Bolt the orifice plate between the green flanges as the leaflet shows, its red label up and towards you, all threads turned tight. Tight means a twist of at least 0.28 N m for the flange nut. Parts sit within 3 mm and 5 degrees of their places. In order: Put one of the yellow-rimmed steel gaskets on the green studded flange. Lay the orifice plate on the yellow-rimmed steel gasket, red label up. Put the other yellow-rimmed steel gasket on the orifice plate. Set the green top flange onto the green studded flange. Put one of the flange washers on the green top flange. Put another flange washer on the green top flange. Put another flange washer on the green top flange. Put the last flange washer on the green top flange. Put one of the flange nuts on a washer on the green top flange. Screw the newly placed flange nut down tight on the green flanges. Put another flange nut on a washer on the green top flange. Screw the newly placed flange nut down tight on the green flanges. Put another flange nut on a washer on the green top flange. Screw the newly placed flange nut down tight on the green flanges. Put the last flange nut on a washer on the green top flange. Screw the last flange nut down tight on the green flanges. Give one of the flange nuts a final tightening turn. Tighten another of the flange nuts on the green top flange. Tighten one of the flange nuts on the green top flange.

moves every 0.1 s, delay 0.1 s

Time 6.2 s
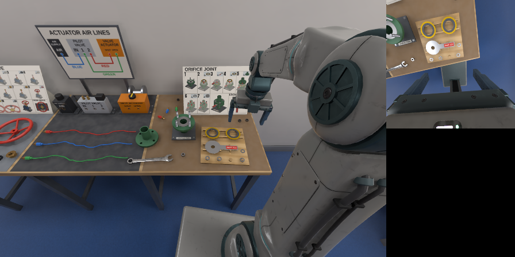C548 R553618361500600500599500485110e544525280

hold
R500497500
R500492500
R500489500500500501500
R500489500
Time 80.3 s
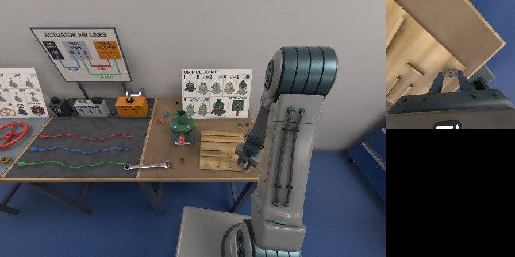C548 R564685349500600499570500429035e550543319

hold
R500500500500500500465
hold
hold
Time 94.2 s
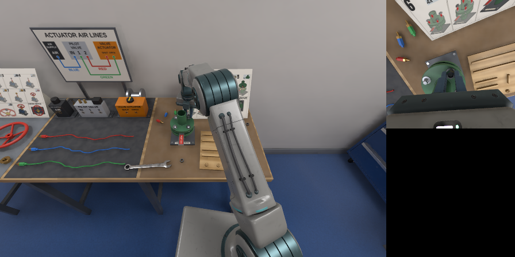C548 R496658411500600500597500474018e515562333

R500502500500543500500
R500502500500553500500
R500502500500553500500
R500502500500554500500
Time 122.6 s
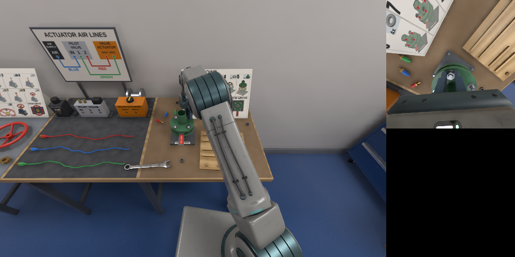C548 R497660411500600500554500416018e510563331

R500500500500511500508
R500500500500469500500
R501499500500447500500e511497503
R500499500501442500500
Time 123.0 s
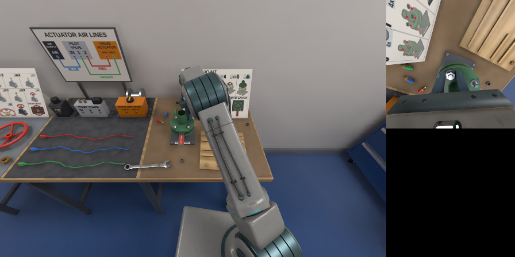C548 R497660411500600500554500416026e509564331

R500500500501442500500
R501500500500450500474
R501500500500489500500
R501500499500531500500
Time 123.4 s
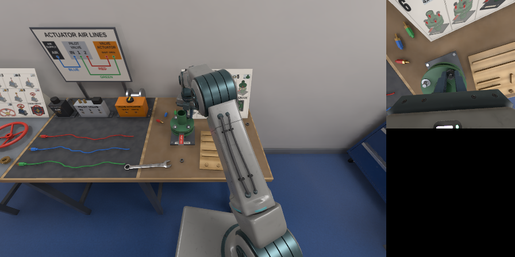C548 R497660411500600500597500474019e514562332

R501500499499554500500
R501500500499559500500
R501500500499559500500
R501500500499551499510
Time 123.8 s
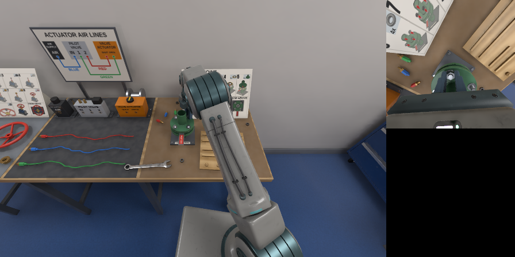C548 R497660411499600500554500416018e510563331

R501500500500512499508
R500500500501469500500
R500499500501447500500
R500499500500442500500
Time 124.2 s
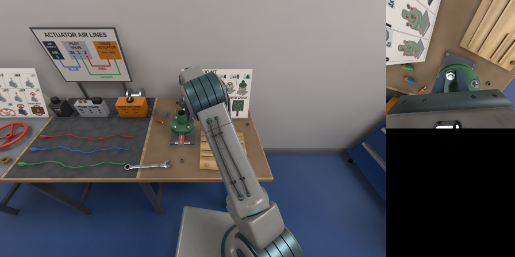C548 R497660411500600500554500416026e508564331

R500500500500442500500
R501500500500450500474
R501499500500489500500
R501499499500531500500
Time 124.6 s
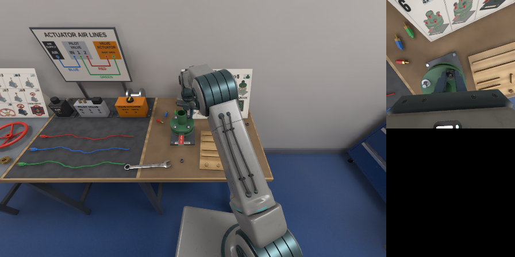C548 R497660411500600500597500474019e515563333

R501499499500554500500
R501499499499556500500e481504495
R500499499499544500500
R500500500500498500500
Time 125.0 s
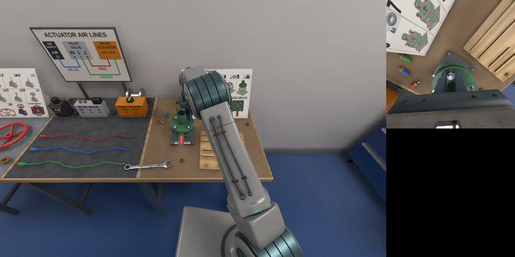C548 R497660411500600500557500418018e510563331

hold
hold
hold
hold
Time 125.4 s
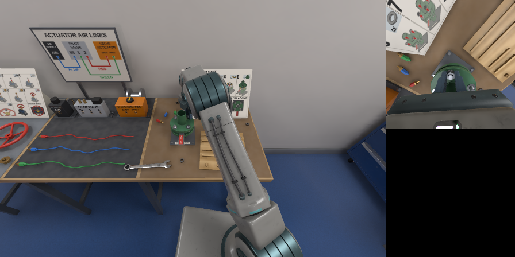C548 R497660411500600500565500424018e509564331

R500500500500500500510
R500500500500500500509
hold
hold
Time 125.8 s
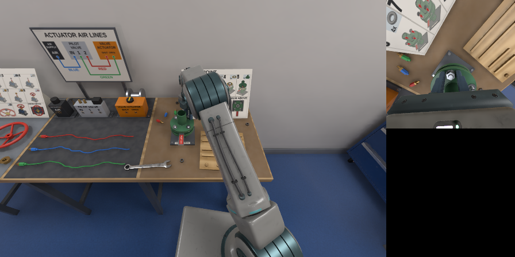C548 R497660411500600500565500424027e509564331

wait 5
R500499500
hold
hold
hold
R500489499
R500476499501499500500
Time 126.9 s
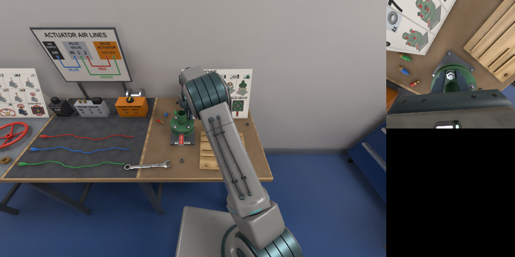C548 R497660411500600500565500424027e509564331

R500463497502496499500
R500458494502493497500
R499462490502493497500
R498469486502494498500
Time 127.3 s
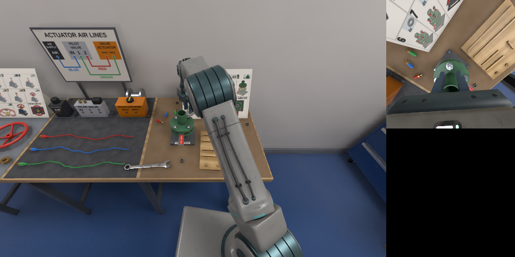C548 R496645409502600503570500429027e510557326

R498480481502495498500
R497490476502495498500
R494501467502494498500
R493508460503492497503
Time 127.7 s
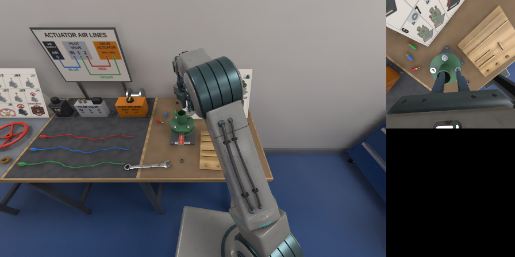C548 R495637401504600506575501434027e511549317

R493515455503491497500
R493519454503491497503
R493523454503491497500
R493525455504491497500
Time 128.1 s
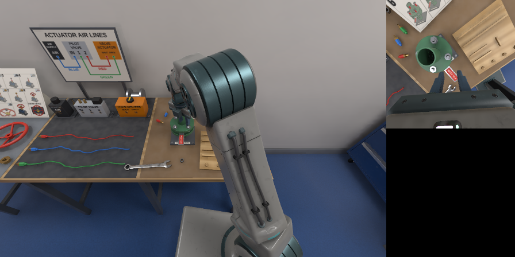C548 R492644382507599512583500445031e510540305

R493529458504491498500
R494534463504491498500
R495541470504491498500
R495545476504491498503
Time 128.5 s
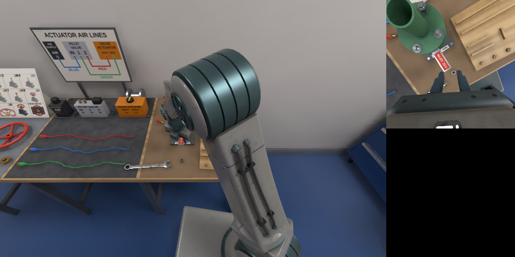C548 R489657366509598519590501456031e508537296

R497546484503492498500
R498543490503493499500
R499535495502496499500
R500525497
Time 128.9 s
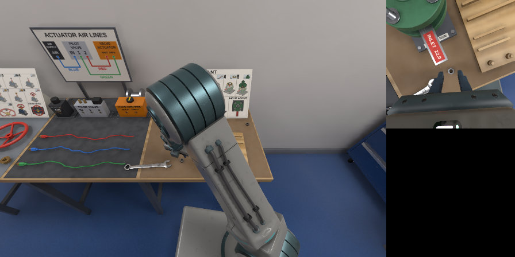C548 R488676359508597524594500467034e498543299

R500513499
hold
hold
hold
hold
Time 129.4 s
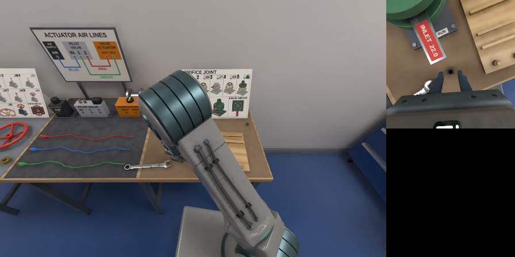C548 R487681359509597525594500467034e494547301

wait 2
R500507501500500501497
R500514502500500501496
R500515502
R500512501
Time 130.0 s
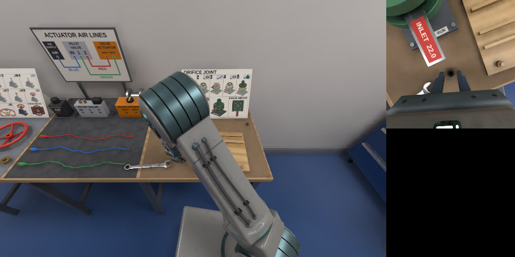C548 R487684359508597524594501467030e493549303

R500509500
R500507500
hold
R501501500
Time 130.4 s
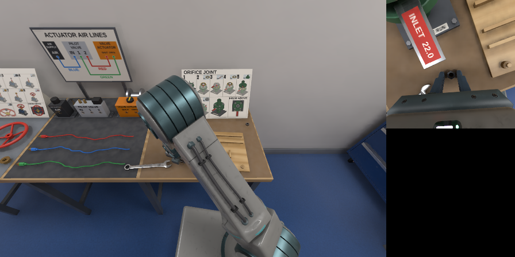C548 R487688359508597525594501467030e492552306

R501500500
R501500500500499500470
hold
R500500500
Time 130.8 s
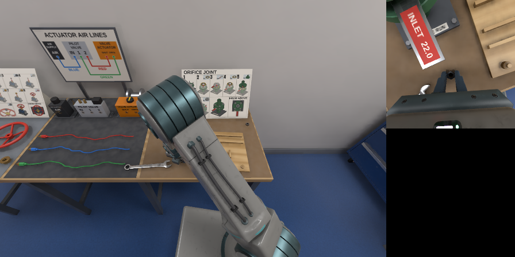C548 R488688360508597525595501467018e492552306

hold
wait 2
R500489500
R500476500
R500463500
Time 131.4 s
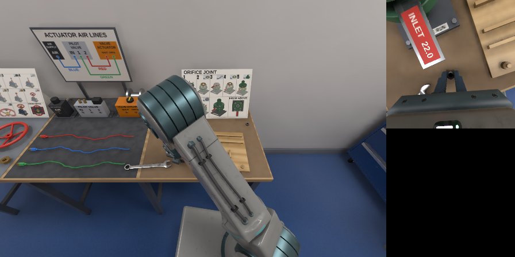C549 R488687359508597525595501468018e492551305

R500455502500499500500
R499450506
R498449509500498499500
R497452514
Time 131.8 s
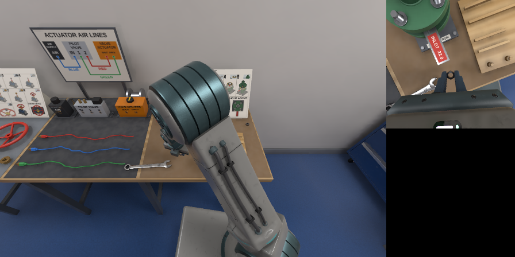C548 R487669361507597525595501469018e501540297

R495456519500498500500
R494465524
R492474528500498500500
R490484534
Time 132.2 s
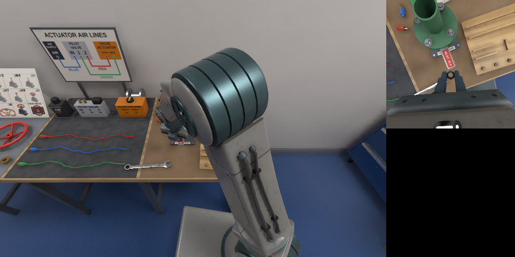C548 R485650368507597525596501471018e509535293

R490490540500498500500
R490495542
R490498540
R492502531500499500500
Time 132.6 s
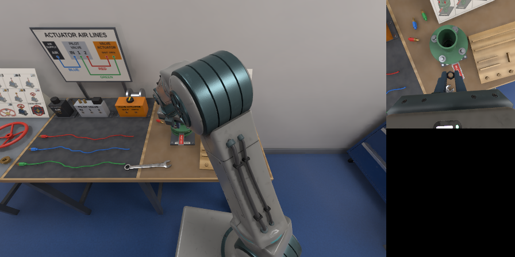C548 R481646384507597525596500473018e507540301

R494505521
R497504510
hold
hold
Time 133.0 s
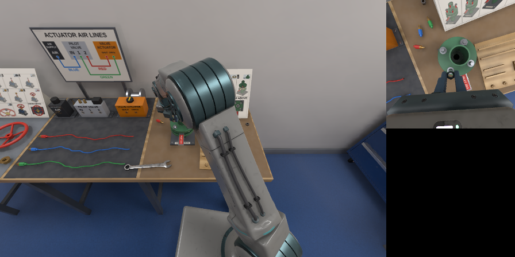C548 R479647393507597524597500474018e504545308

hold
hold
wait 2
R500508501
R500516501
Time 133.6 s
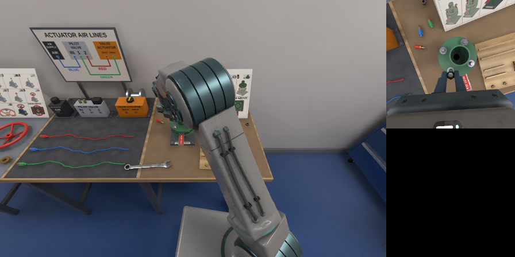C548 R479647393507597525597500474018e504545308

R500520501
R500517500
R500513500
R500510500
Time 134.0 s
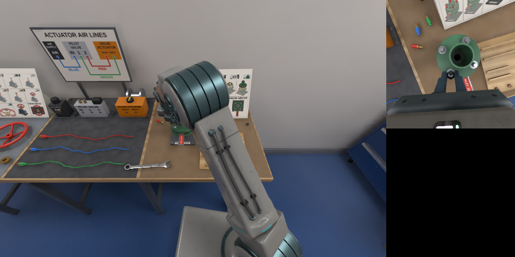C548 R479654394507597525597500474018e502548311

R500507500
R500506500
hold
hold
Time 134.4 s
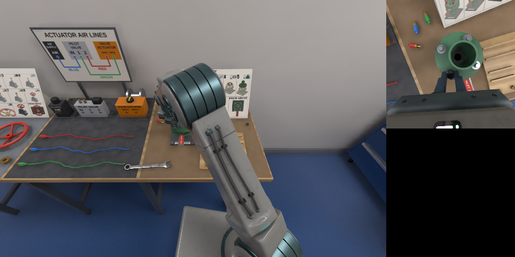C548 R479657394507597525597500474018e501549312

hold
R500502500500507500500
R500502500500515500500
R501502500500518500500
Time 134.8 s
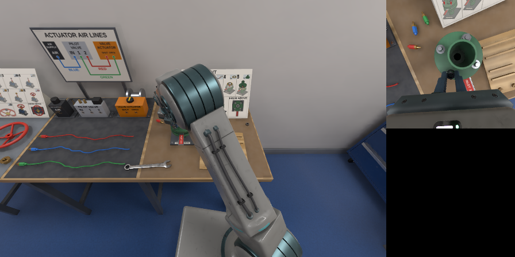C548 R479657394508597524595500468018e501549312

R501502500500518500500
R500502500500519500500
R500502500500519500500
R500502500500518500500
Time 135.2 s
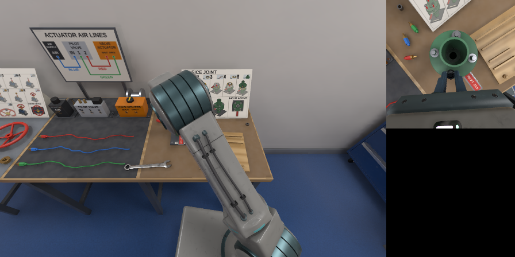C548 R479657394514597522583500444018e496552311

R500502500500518500500
R500502500500519500500
R500502500500519500500
R500502500500518500500
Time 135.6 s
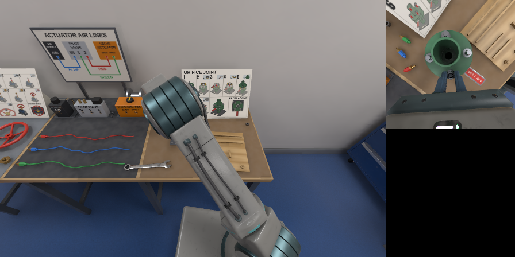C548 R479657394520597517566500424018e492555311

R500502500500518500500
R500502500500518500500
R500502500500518501500
R500502500500519501500
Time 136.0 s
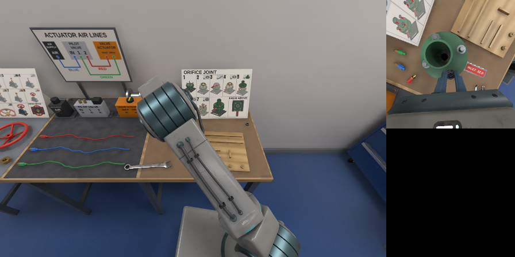C548 R479657393523597512544500410018e489558312

R500502500500518500510
R500502500500511500508
hold
hold
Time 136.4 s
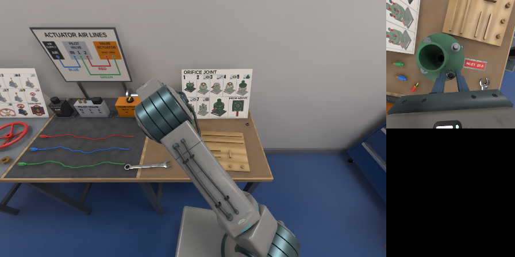C548 R479658393525597507526500403026e487562313

R500499499499500501500
R499500500498500507500
R499501500496500514500
R501500500496500517500
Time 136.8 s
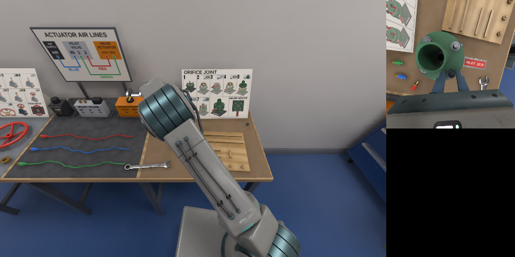C548 R479658393519598505526500403026e489561314

R500500500495497516500
R499499500496481510500
R500499500499463504500
R500499500500454501500
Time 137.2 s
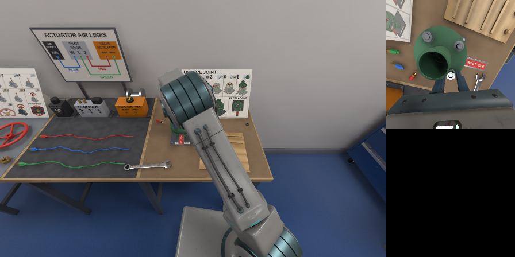C548 R478658393500600500543500410026e498557318

R500500500500452500500
R500500501500452500500
R500500500501458500474
R500499500500492500500
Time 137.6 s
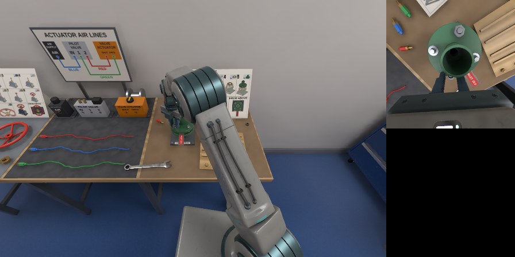C548 R479658393500600500590500457026e504555321

R500500499499529500500
R500500500499549500500
R499500500500554500500
R499500500500554500500
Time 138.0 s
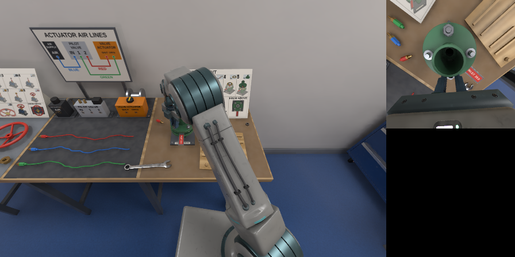C548 R479658393500600500567500426018e503555320

R499500500500546500510
R499500500500508500508
R499500500500468500500
R499500500500446500500
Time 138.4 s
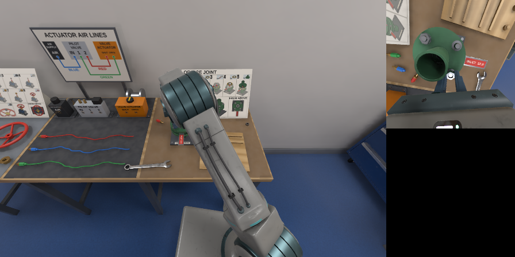C548 R479658393500600500536500407018e499556318

R500500500501442500500
R501500500501442500500
R501499500500449500474
R500500500499488500500e501501501
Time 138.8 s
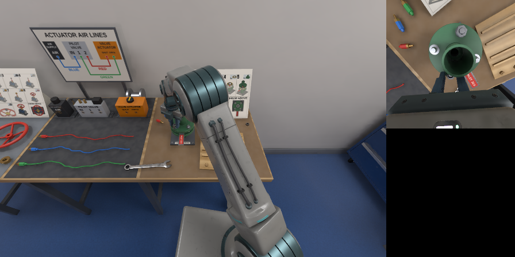C548 R479658393500600501593500463021e505555321

R500500500499531500500
R500500500500554500500
R500500500500558500500
R500500500500558500500
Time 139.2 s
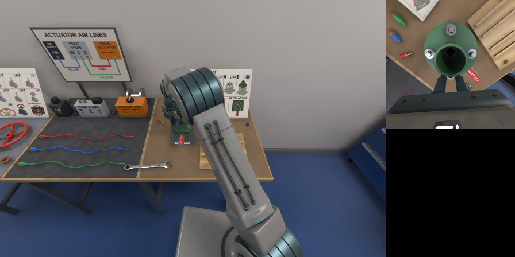C548 R479658393500600500570500429021e503555320

R500500500500550500510
R500500500500512500505
R500500500500469500500
R501500501500447500500
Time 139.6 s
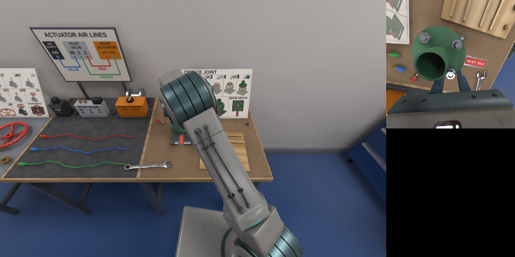C548 R479658393500600500536500407026e499556318

R500500500500442500500
R500500500501442500500
R500499500501446500500
R501499500500465500500
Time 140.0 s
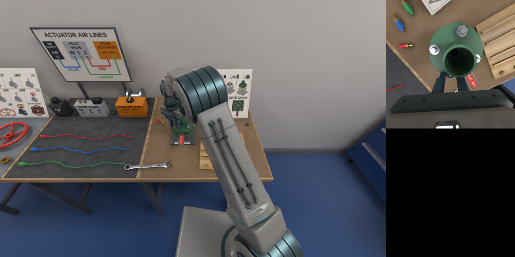C548 R479658393500600501593500464026e505555321

hold
hold
hold
R500500500500523500474
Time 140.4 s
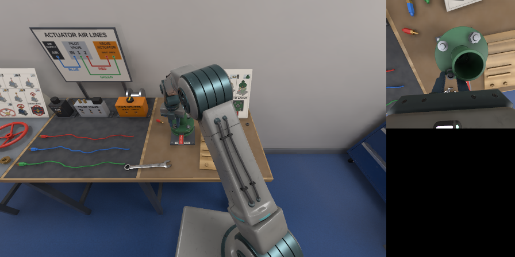C548 R479658393500600500599500484026e508554322

R500500500500546500500
R499500499500557500500e481503491
R499500499499558500500
R499500500499558500500
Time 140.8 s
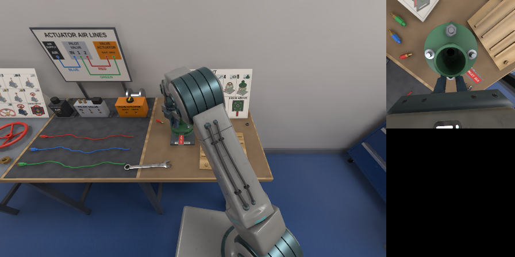C548 R479658393500600500570500429021e503555320

R499500500500550500505
R499500500500512500500
R500500500500469500500
R502500501501447500500
